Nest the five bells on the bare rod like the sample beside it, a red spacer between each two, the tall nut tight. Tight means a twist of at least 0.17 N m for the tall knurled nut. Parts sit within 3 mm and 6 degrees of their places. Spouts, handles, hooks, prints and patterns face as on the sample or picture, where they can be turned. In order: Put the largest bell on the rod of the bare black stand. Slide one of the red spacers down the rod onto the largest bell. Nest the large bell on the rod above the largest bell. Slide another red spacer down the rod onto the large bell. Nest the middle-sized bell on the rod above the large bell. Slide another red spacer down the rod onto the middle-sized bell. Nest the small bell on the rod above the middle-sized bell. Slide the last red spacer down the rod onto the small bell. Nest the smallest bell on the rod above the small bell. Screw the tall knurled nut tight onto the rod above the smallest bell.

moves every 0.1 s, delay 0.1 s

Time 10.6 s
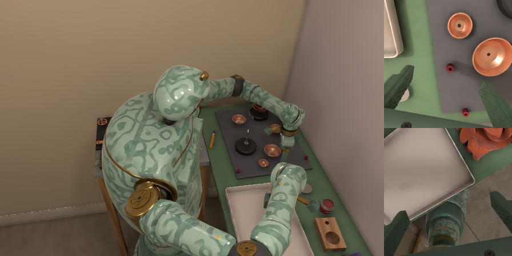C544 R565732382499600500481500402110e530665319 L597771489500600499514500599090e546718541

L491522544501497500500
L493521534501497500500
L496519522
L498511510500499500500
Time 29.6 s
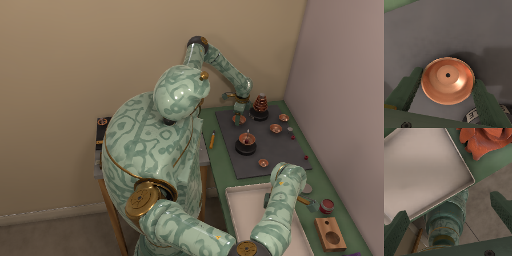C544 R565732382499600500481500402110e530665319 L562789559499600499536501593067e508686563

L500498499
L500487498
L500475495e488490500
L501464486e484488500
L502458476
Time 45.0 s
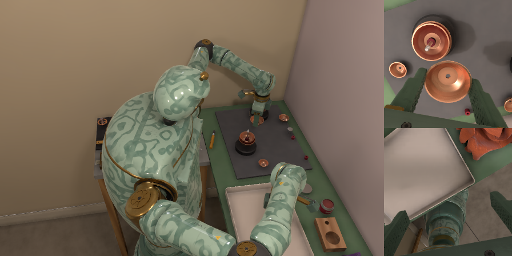C544 R565732382499600500481500402110e530665319 L571754518500600500535500594057e513687562

L486511489
L494510496
L498504499
hold
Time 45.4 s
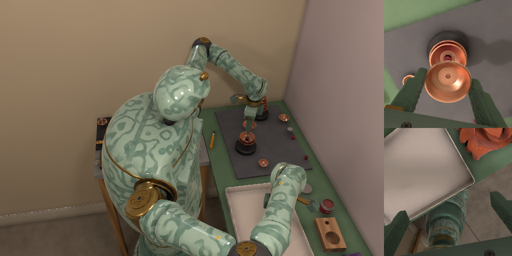C544 R565732382499600500481500402110e530665319 L566758515499600499535501594057e513687562

hold
L500500499
L500502500
L499504500
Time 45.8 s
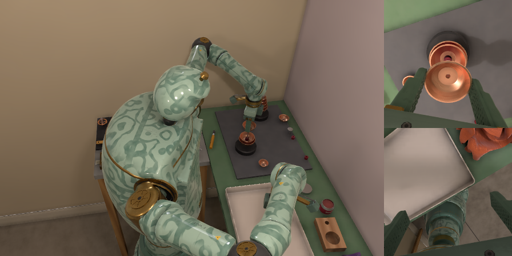C544 R565732382499600500481500402110e530665319 L566758514499600499535501594057e513687562

L499504500
L499504500
L500504500
L500503500
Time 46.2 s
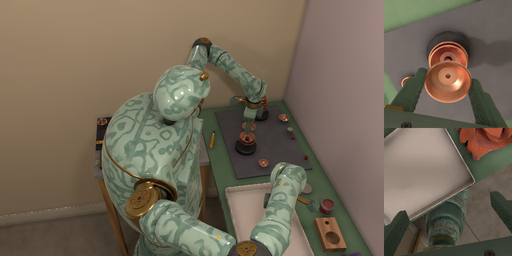C544 R565732382499600500481500402110e530665319 L565760515500600499535501594057e513688562

hold
hold
hold
L499508500
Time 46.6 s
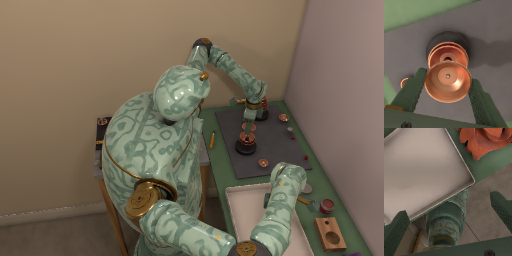C544 R565732382499600500481500402110e530665319 L565761515499600499535501594057e513688562

L500517500
L500522500
L500522500
L499517499
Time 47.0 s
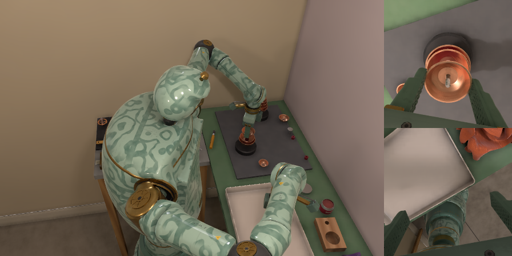C544 R565732382499600500481500402110e530665319 L566769515499600499535501594057e515691562

L499511499500500500513
L500505500
hold
hold
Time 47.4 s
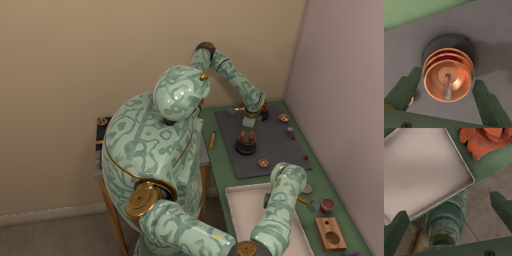C544 R565732382499600500481500402110e530665319 L566772514499600499535501594070e516692561

L499498500
L500488500
L504478500
L517477500500501500500
L531483500500502500500
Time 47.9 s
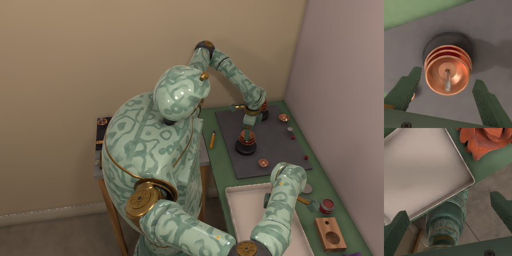C544 R565732382500600500481500402110e530665319 L568765515500600499536501593070e516691561

L543493502500504500500
L548502505500505500460
L549508508500506500500
L549511510500506499500e530523484
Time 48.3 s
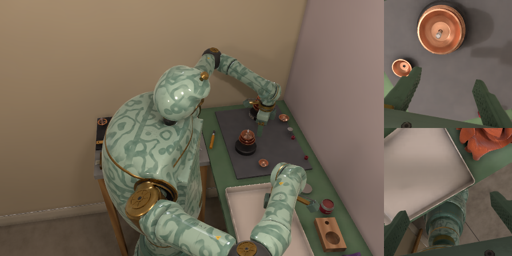C544 R565732382499600500481500402110e530665319 L585764515499600499541501591053e528703557

L548515512500506499500e530520482
L547517515501506499500
L545519517501506499500
L544520519501506499500
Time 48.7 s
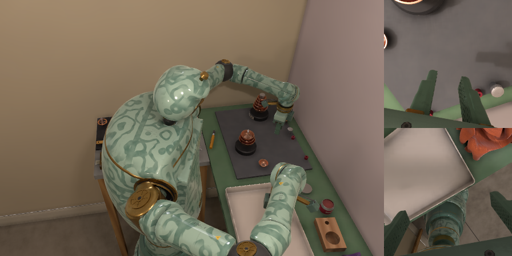C544 R565732382500600500481500402110e530665319 L605771520499600499549502587030e541711548

L541523521501506499500
L537525520501506499500
L527524516501505499500
L516521511501504498500
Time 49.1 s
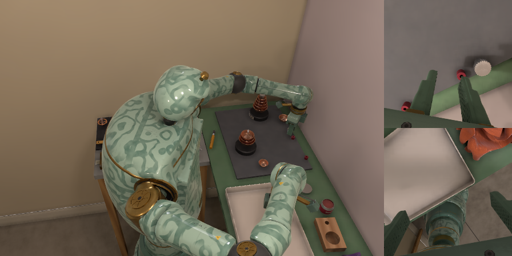C544 R565732382499600500481500402110e530665319 L623782528498600498557502582030e552718535

L507513507
hold
hold
hold
